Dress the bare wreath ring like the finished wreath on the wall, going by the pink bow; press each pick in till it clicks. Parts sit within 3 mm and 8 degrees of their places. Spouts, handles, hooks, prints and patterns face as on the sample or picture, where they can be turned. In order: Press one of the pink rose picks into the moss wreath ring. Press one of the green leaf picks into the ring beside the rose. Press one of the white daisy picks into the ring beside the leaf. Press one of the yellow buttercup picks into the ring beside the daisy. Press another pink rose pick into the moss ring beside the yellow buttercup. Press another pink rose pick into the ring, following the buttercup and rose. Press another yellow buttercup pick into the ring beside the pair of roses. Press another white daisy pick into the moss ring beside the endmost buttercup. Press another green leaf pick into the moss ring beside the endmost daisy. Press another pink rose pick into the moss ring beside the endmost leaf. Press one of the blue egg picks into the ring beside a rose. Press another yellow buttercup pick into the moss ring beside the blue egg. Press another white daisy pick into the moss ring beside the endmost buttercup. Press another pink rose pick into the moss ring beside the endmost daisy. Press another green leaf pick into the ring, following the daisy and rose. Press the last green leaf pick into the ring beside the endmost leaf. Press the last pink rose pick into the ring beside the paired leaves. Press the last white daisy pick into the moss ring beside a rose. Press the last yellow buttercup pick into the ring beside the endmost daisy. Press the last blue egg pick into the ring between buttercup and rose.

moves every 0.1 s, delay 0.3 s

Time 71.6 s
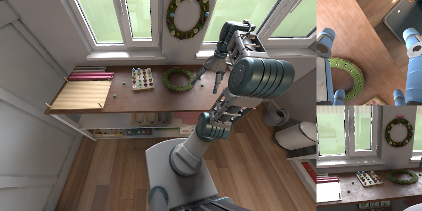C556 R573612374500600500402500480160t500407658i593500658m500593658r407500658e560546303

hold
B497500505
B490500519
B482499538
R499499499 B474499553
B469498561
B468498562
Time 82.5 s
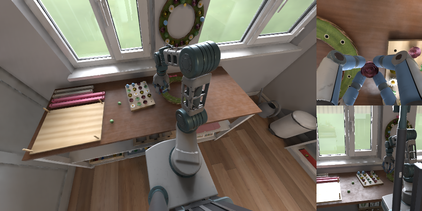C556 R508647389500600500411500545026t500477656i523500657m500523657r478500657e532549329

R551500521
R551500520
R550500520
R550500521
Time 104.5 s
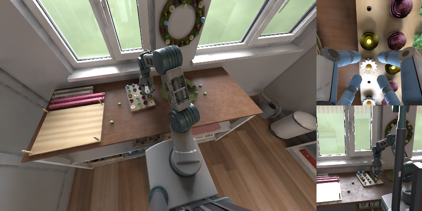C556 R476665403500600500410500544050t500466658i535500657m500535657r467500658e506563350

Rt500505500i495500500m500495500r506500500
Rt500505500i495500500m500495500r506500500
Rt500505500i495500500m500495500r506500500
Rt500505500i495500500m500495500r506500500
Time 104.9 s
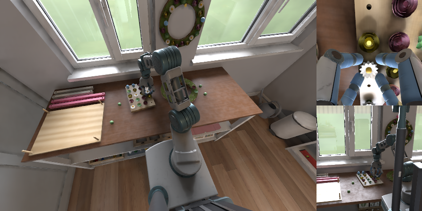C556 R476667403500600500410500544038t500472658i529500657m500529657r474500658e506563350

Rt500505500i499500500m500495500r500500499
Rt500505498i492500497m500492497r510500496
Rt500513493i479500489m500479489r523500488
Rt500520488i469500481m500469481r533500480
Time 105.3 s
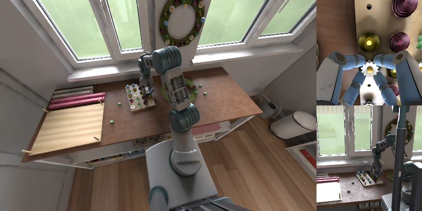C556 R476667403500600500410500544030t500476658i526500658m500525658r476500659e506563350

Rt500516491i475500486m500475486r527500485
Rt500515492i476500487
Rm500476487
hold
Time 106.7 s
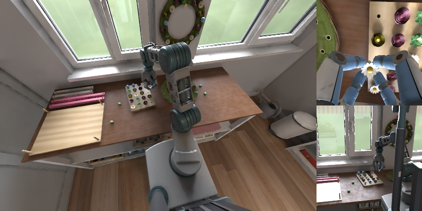C556 R486649402500600500408499540027t500478657i524500657m500524657r478500658e516555342

R553500496499494500500i467500480m500467479
R553500496500494500500
R553500496500494499500
R552500497500494499500
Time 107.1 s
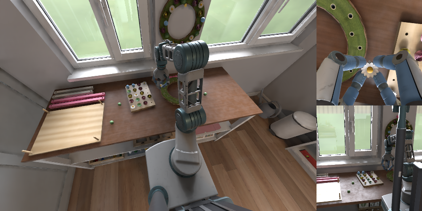C556 R509647400500600500405500532026t500478656i524500657m500523657r478500657e529552337

R553500497500495500500
R554500496500495500500
R553500496499494499500
R552500496499494499500
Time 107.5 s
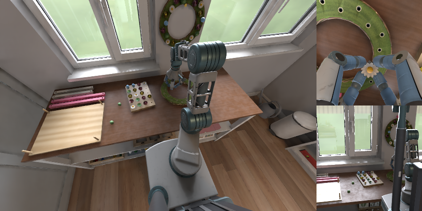C556 R531647398500600500403500524026t500478656i524500657m500523657r478500657e540551334

R552501496500495500500
R553504496500495500500e528503497
R549507497500495499500
R536511498500496499500
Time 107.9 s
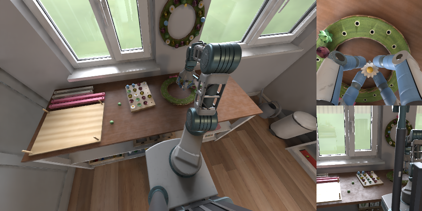C556 R554647396500600500401500516026t500478656i524500657m500523657r478500657e550551332

R521512499501497500500
R509508499t500518490i470500482m500469481r532500480
Rt500514494i476500488m500476487r526500486
hold
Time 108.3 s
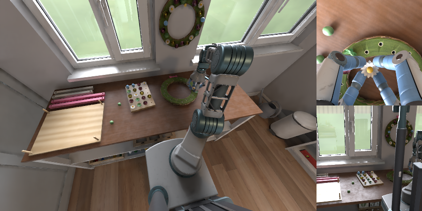C556 R569651395500600500400500510026t500478656i524500657m500523657r478500657e558552332

hold
R501512501
R501523502
R501524501
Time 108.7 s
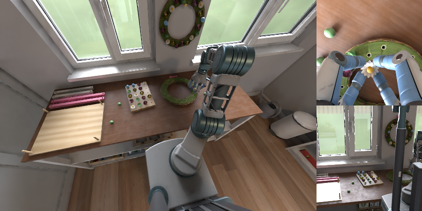C556 R571652395500600500400500509027t500478657i524500657m500524657r478500657e559553332

R500518500t500516492i474500486m499474485r527500484
R500515499t500514493i476500487m499475486r526500485
R500514500
R500514500
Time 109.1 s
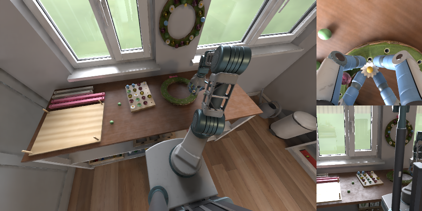C556 R571660395500600500400500509027t500478657i524500657m500524657r478500657e560555336

R500514500
R500514500
R500513500t500515492i474500486m499474485r527500484
R500514500t500518490i471500484m500472484r530500482
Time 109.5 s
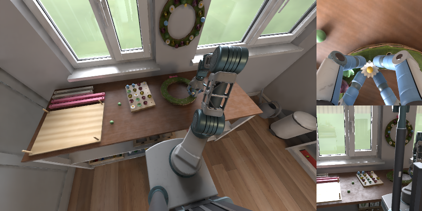C556 R571666396500600500400500509027t500478657i524500657m500523657r478500657e561556339

Rt500521489i468500482m500469481r533500479
Ri467500481m500468481r534500479
Rt500521489
R500511500
R500503500
R500496500
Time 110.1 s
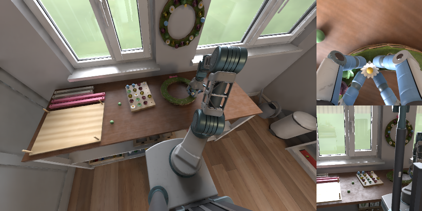C556 R571667396500600501400500509026t500478656i523500656m500523656r479500657e561557341

R500494500
hold
hold
hold
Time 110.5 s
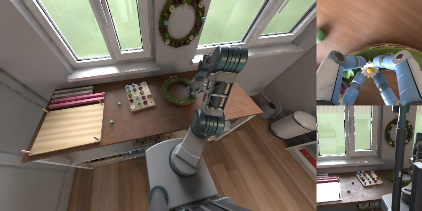C556 R571666395500600500400500509026t500478656i524500656m500523656r478500657e560557339

R500501500t500516492i474500486m500474486r527500485
R500502500t500506498i491500496m500491496r510500496
R500496500t500499500i501500500m500501500r499500500
R499486500t500497500i503500500m500503500r497500500
R497476499t500495500i505500500m500505500r495500500
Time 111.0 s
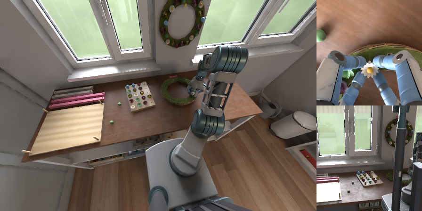C556 R571666396500600500400500509027t500478656i524500656m500524656r478500657e560557340

R491471499500501500500t500484500i516500500m500516500r482500499
R476474498499503500500i513500501m500514501r484500500
R461481497499505500500t500490501
R452490497500505500500t500497501r496500500
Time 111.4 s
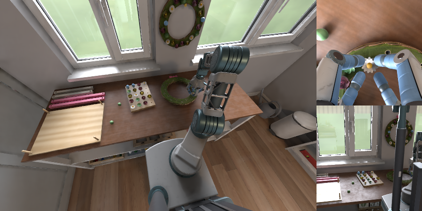C556 R570659396500600501400500509036t500473656i528500657m500528657r474500658e559554335

R450497497500505500500m500501500
R449500496499506500500i501500500
R449500496499506500500
R449501496500506501500
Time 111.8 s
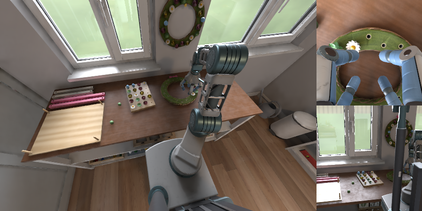C556 R553652395500600501401500516061t500460658i539500657m500540658r460500658e550551332

R450501497500506501500
R450500496500505500500
R450499496500505500500
R449500496500506500500
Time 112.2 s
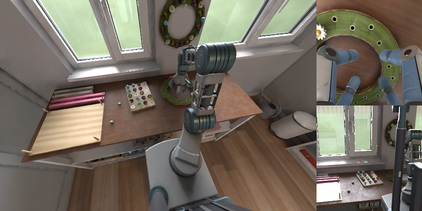C556 R534652393500600500403500524061t500460658i540500658m500540658r460500658e542550332

R450500497500506501500
R449500497500505501500
R450500496500505500500
R450503496500506500500
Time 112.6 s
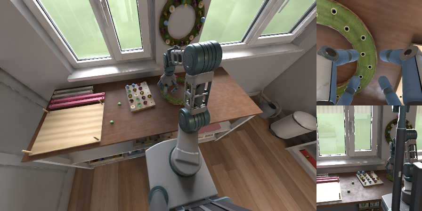C556 R510652392501600500406501533061t500460658i540500658m500540658r460500658e528550333

R452505497500506501500
R465508498500504501500
R479509499500502500500
R491506500t500499500
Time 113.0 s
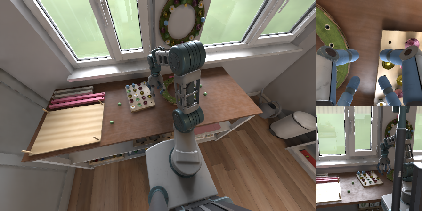C556 R488653390501600500409501541061t500460658i540500658m500540658r460500658e517552336

R497502500
hold
hold
hold
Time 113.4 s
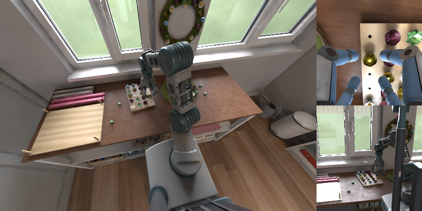C556 R480656390501600500410501544061t500460658i540500658m500540658r460500658e512554338

hold
R500512500t500506500i495500500m500495500r505500500
R500524500
R500526500t500506500i495500500m500495500r505500500
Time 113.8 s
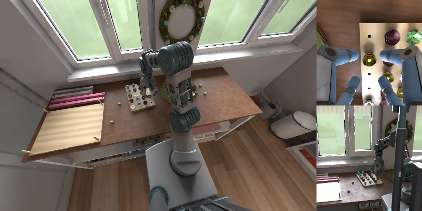C556 R480656390500600500410500544062t500459658i540500658m500540658r460500658e512554338

R500520500t500506500i495500500m500495500r505500500
R500512499t500506500i495500500m500495500r505500500
R500506500t500506500i495500500m500495500r505500500
Rt500506500i495500500m500495500r505500500
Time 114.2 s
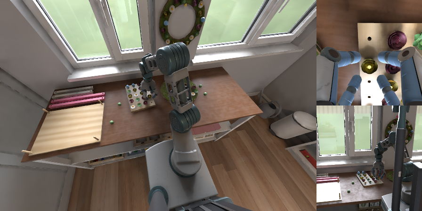C556 R480665390501600500410501544051t500466658i535500657m500535658r465500658e510556341

Rt500506500i495500500m500495500r505500500
Rt500506500i495500500m500495500r505500500
Rt500506500i495500500m500495500r505500500
Rt500506500i495500500m500495500r505500500
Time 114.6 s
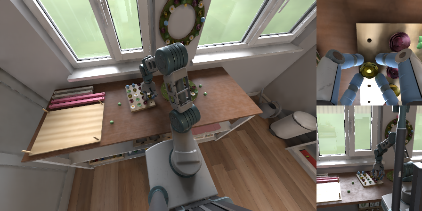C556 R480667390500600500410500544037t500473658i530500657m500530658r470500658e509557342

Rt500500499i495500500m500499500r505500500
Rt500502499i499500500m500497499r502500500
Rt500511495i487500494m500484493r514500493
Rt500520490i474500486m500471485r527500485
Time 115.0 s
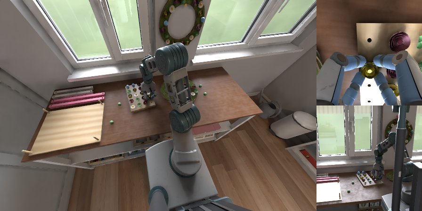C556 R480667390500600500410500544030t500478659i524500658m500527658r475500658e509557342

Rt500525485i466500478m500463477r535500477
Rt500524486r534500479
hold
hold
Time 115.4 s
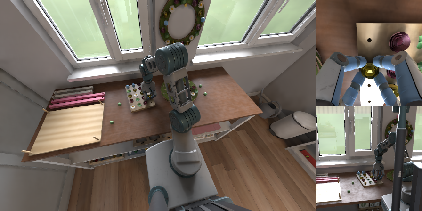C556 R480667390500600500410500544027t500480657i523500657m500525658r477500657e509557342

R500488500
R501476500
R506467499500502500500
R514464499500503500500
R529467499500506500500
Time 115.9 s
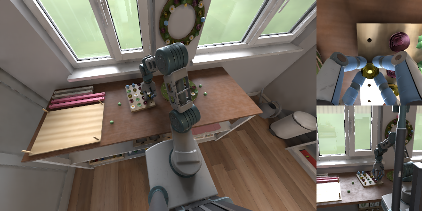C556 R480665390500600500410500544026t500480657i522500657m500525658r477500657e510556341

R542474498500509500500
R551485497499511500500
R554494497499512500500
R554499497500512500500e530496490
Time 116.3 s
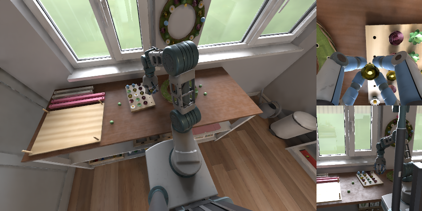C556 R489650390500600501413500550025t500480657i522500657m500525658r477500657e521550332

R554500497500511500500
R555500497499511500500
R554500498500512499500
R554500497500512499500
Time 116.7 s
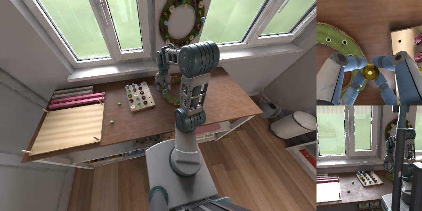C556 R512647388500600500423500564025t500480657i522500657m500525658r477500657e533548326

R554500497500512500500
R555500497500512500500t500522488r533500479
R554501498500512499500
R554504497500511499500
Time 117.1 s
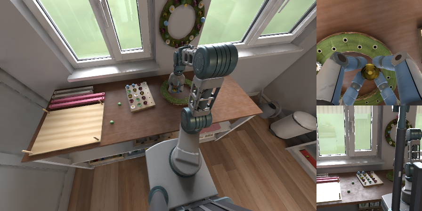C556 R532647387500600500434500575025t500480657i522500657m500525658r477500657e541548324

R551508497500511500500
R538511498500508500500
R522512499500505499500
R509508500
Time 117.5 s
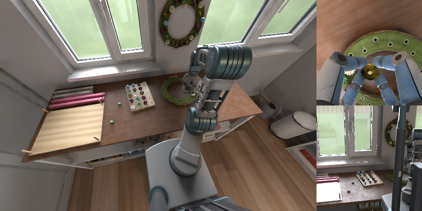C556 R558648385500600500449500586025t500480657i522500657m500525658r477500657e551548323

hold
R500500500500500500500
hold
hold
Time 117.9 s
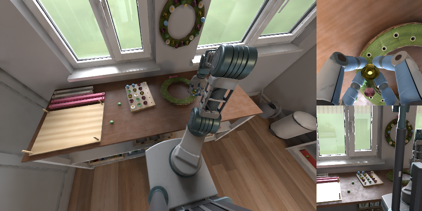C556 R567652384500600500455500589025t500480657i522500657m500525658r477500657e554549324

R500512499
R501524498
R501526499
R500519500
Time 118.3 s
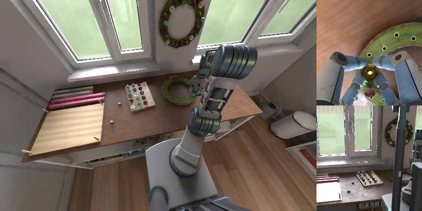C556 R567654385500600500455500589025t500480657i522500657m500525658r477500657e554549326

R500515499
R500513500
R500514500
R500515500
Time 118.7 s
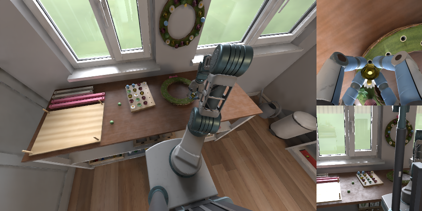C556 R567662384500600500455500589025t500480657i522500657m500525658r477500657e555551330

R500513500
R500513499t500523487m500465479
R500514499
hold
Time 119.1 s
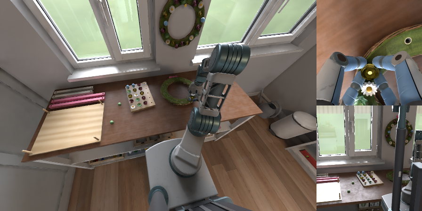C556 R567667385500600501455499589025t500480657i522500656m500524657r477500657e556552334

hold
hold
R500504499
R500495499
R500494500
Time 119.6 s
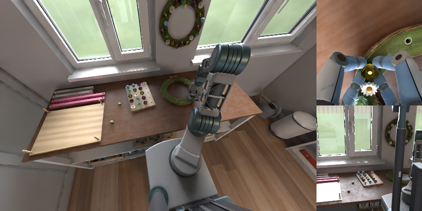C556 R567667385500600502455498589025t500480657i522500656m500524657r477500657e556552334

R500494500
hold
hold
hold
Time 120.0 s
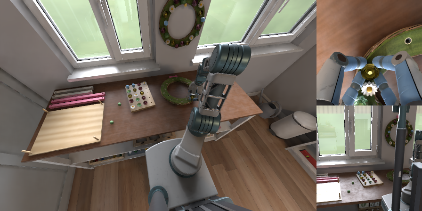C556 R567666385500600500455500589025t500480657i522500656m500525657r477500657e556552333

hold
R500501500t500518491i475500486m500472485r526500486
R500502500t500506497i491500496m500490496r509500496
R500496500t500499500i501500500m500501500r499500500
R499487500t500497500i503500500m500503500r497500500
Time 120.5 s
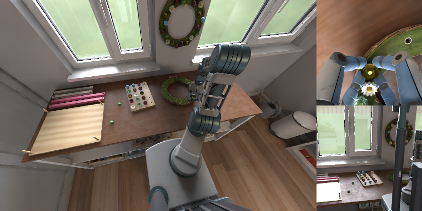C556 R567666385500600500455500589025t500480657i522500656m500525657r477500657e556552333

R495475500500499500500t500495500i505500500m500505500r495500500
R489469500500498500500t500481499i517500499m500516499r483500499
R473473500500495500500t500483500i515500500m500513500r485500500
R457482500499492500500r490500500
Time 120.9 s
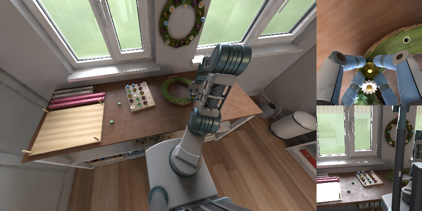C556 R566661385500600500455500589033t500476657i525500657m500528658r474500657e555550330

R448491500499490500500i504500501
R446498501500490500500
R446501500500490500500
R445500500500490501500
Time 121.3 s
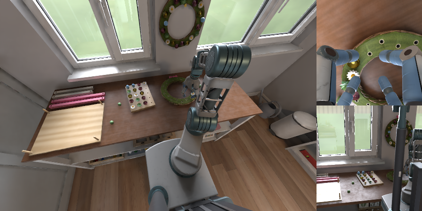C556 R551652385500600500445500584062t500460657i540500657m500541658r460500657e547548324

R445500500500490501500
R445500500500490500500r499500500
R445500500500489500500
R445500500500489501500
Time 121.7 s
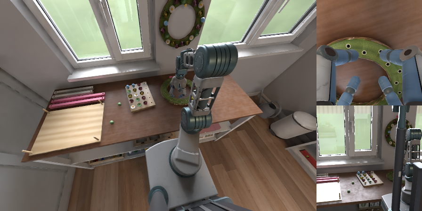C556 R530653385500600500435500576062t500460657i540500658m500541658r460500657e540548325

R446500500500490501500
R446500500500490500500
R446500501500490500500
R446500501500490500500
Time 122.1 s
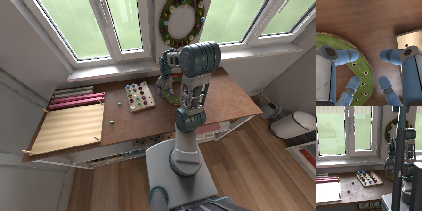C556 R506653385500600500424500565062t500460657i540500658m500541658r459500657e529549328

R446502500500489501500
R448504500500490501500
R461508500500493501500
R476510500500495500500
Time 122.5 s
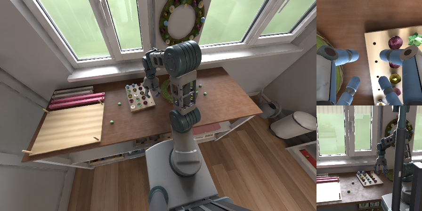C556 R480653386500600500414500551062t500460657i540500658m500541658r459500657e513551333

R490506500
R497502501
hold
hold
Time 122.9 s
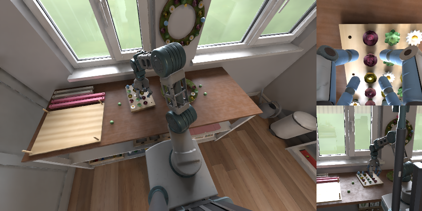C556 R468656386501600499410501544062t500460657i540500658m500541658r459500657e506554336

hold
hold
R500512500t500504500i494500500m500495500r505500500
R500524500
R500526500t500504500m500495500
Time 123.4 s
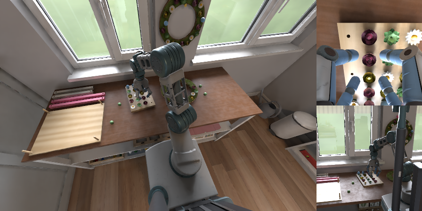C556 R468656386500600500410500544062t500460657i540500658m500541658r459500657e505554337

R500520500t500504500i494500500m500495500r504500500
R501512500t500504500i495500500m500495500r504500500
R500505500t500504500i494500500m500495500r504500500
R500501500t500504500i494500500m500495500r504500500
